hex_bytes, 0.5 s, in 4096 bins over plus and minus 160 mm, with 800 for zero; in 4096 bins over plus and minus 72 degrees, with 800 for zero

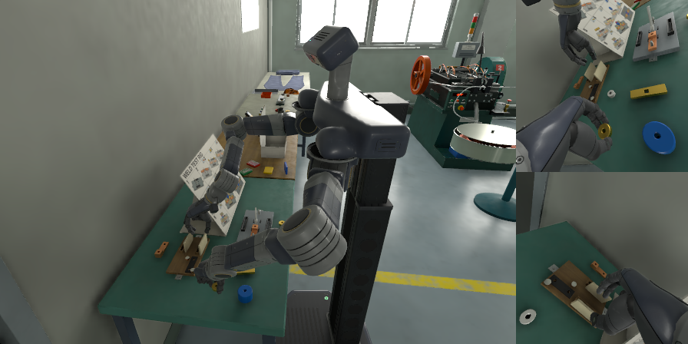R -228 696 846, 1 100 4, -100 0 5, 34, tips 15 22 125, 24 71 126, 6 72 125, -10 41 66, -22 39 59. L -144 741 630, 0 100 0, 56 0 -83, 20, tips 15 -29 124, 24 -64 125, 6 -63 125, -10 -44 55, -22 -42 51. Base. Camera 805, -1 47 88, 100 2 0

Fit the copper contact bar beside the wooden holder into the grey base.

883DB492280182681FA54800800800800800800800800800800800800800800800800800800800800800F0F800800800800800800800800800800800800800800800800800800
